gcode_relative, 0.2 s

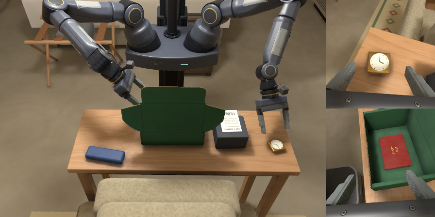R 471 -121 138, 6 66 -75, 100 -8 1, 91. L 574 404 72, 69 17 -71, 25 -97 0, 89. Base. Camera 1315 -9 958, -69 -2 -72, -2 100 -1

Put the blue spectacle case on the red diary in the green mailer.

T1 G91 G1 X26.0 Y-34.9 Z-8.9 A0.6 B-0.1 C-0.9 S87.8
